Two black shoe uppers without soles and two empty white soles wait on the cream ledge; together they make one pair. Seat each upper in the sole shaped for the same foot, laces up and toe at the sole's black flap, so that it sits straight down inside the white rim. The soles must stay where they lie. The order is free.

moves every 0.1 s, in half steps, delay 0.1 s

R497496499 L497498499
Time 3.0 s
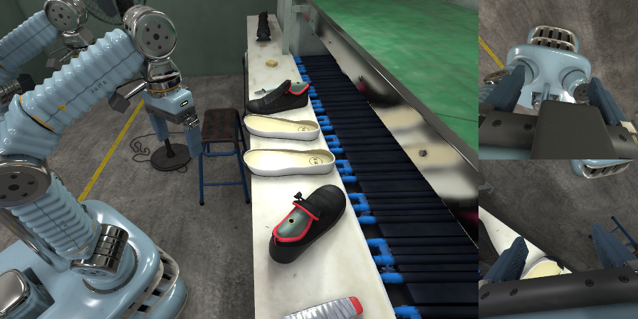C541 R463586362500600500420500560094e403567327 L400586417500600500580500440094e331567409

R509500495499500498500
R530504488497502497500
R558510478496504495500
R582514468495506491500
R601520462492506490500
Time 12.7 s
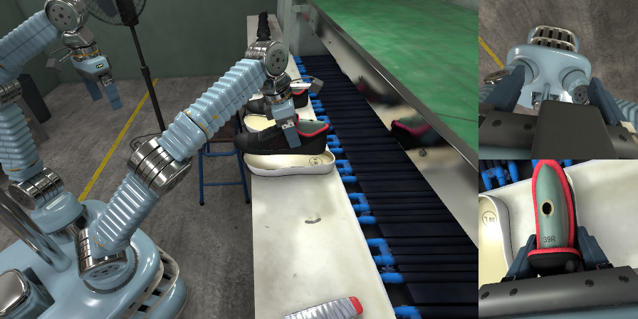C541 R534608391534594504496505400054e456587346 L400586417500600500580500440094e331567409

R522528497
R515524495
R509520497
R504516499
R500510500
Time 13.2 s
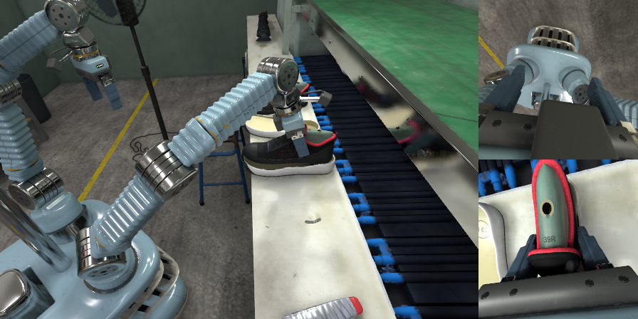C541 R539616391534594504497506400054e458589345 L400586417500600500580500440094e331567409

R497504499
R497498497
hold
R496492499
R496492499
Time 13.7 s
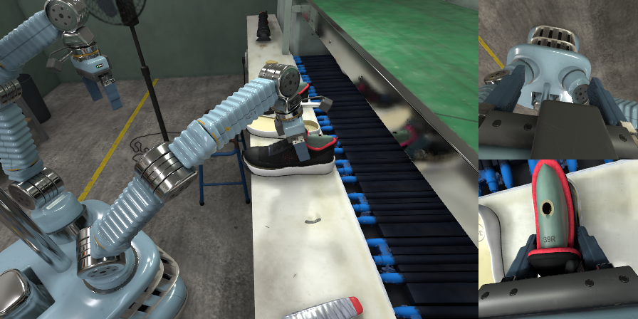C541 R540618391534594504497506400054e458588344 L400586417500600500580500440094e331567409

hold
hold
R497494499500500500522
R497492499500500500528
hold
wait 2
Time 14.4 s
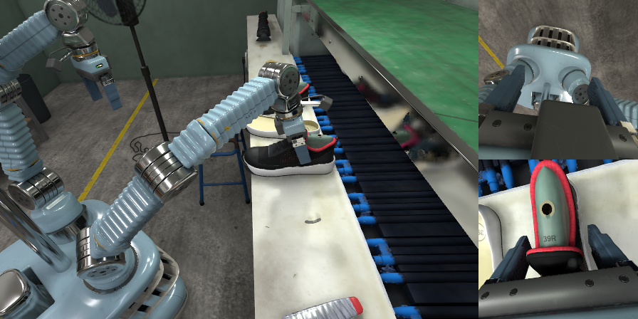C541 R540618391534594504497506400082e458589344 L400586417500600500580500440094e331567409

hold
hold
R491482499499500498512
R483462499499500496500
R473436501501500489500
R466420505500500481500
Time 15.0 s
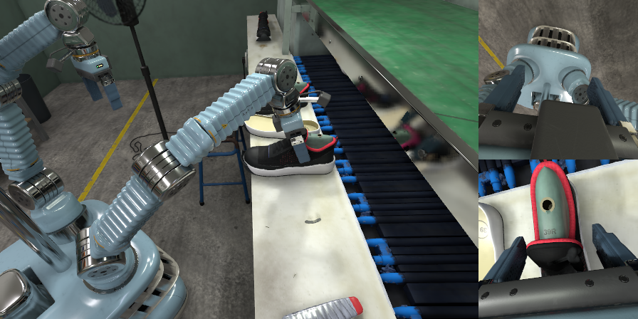C541 R537612391537593504497505400094e456586344 L400586417500600500580500440094e331567409

R463414521502498474500e462470488
R465422546503494472500
R471446577505488471500
R476468603507484472500
R478492615509484471500
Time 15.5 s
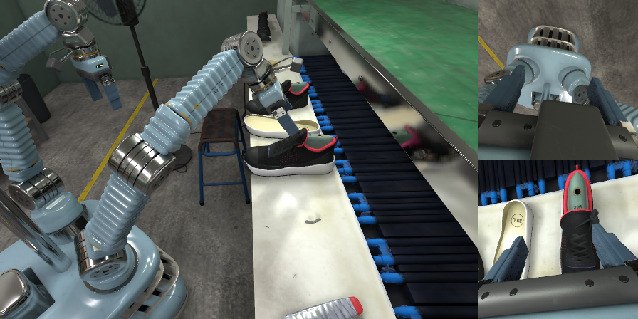C541 R530597405557582510505508400094e448581344 L400586417500600500580500440094e331567409

R478504622509484470500
R479514619509484470500
R478518622509482470500
R479518619509484470500
R478516622507484470500
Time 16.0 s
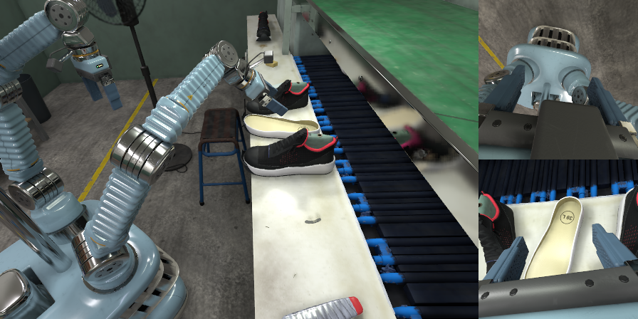C541 R525600435573564524521512403094e447581351 L400586417500600500580500440094e331567409

R478518622506486468500
R477518618506486468500
R478516611507486470500e510528560
R481514599506488473500e509530558
R486510577506492479500
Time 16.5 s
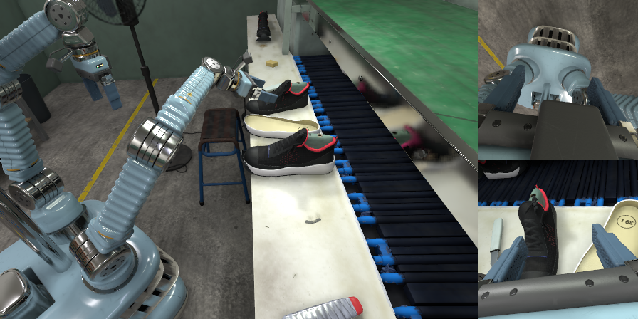C541 R521605463583543535535509407094e449587366 L400586417500600500580500440094e331567409

R488504551503494484500
R494500521
R497498505
hold
hold
hold
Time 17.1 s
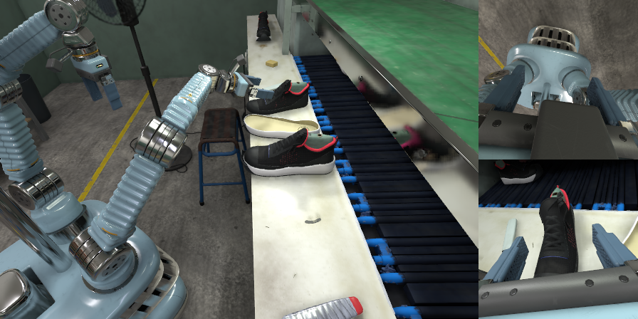C541 R519606470585537538538508408094e449589370 L400586417500600500580500440094e331567409

hold
hold
R499496498
hold
R499498498
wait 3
R513504508
R532514519
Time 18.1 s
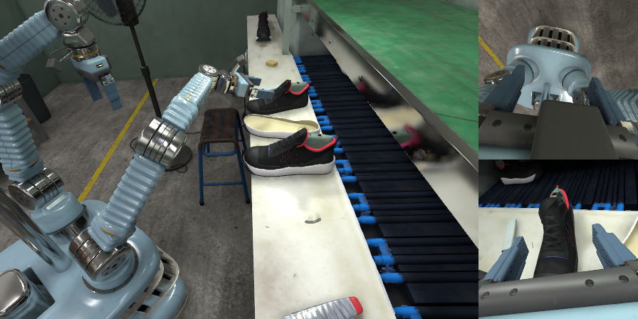C541 R520607470585537538538508408094e450590371 L400586417500600500580500440094e331567409

R557530531
R572536539
R576536538
R566528533
R546516523501498497500
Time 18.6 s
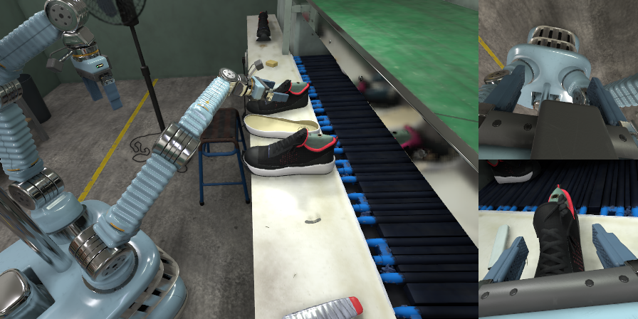C541 R538616479585537538538507408094e454603384 L400586417500600500580500440094e331567409

R525508513
hold
hold
R498496501
R498498501500500500460
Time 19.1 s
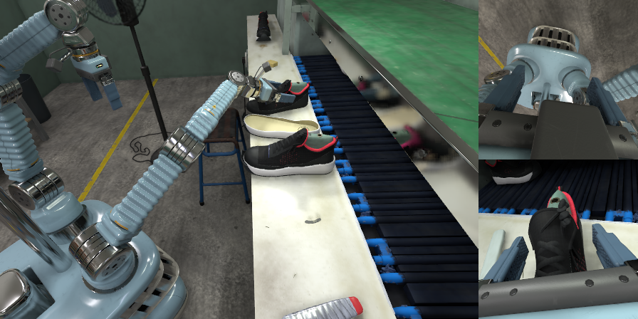C541 R541617480585536538538508408093e455607387 L400586417500600500580500440094e331567409

R498498501500500500460
R497496499500500500460
R497496499500500500460
R499496496500500500460
R499496498500500500490
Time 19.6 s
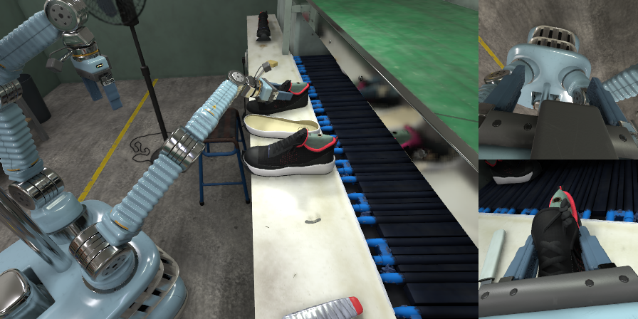C541 R540617481585537539539508408054e455607387 L400586417500600500580500440094e331567409

R497494499500500500490
R497488499500500500490
R496476499500500500490
R490454497502500499490
R482432496502500499490
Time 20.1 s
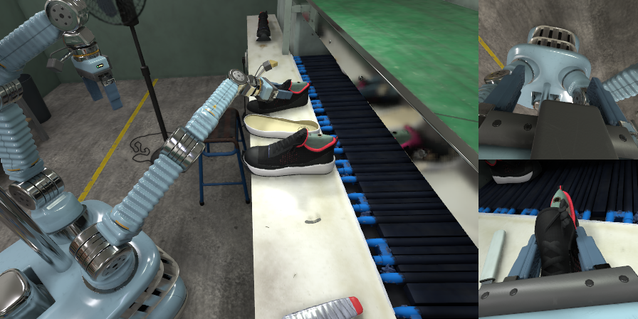C541 R540614481584537539539508408049e454607388 L400586418500600500580500440094e331567409

R474416492501502497490
R470420493
R473436494501500497500
R480456496
R490476497 L497498499
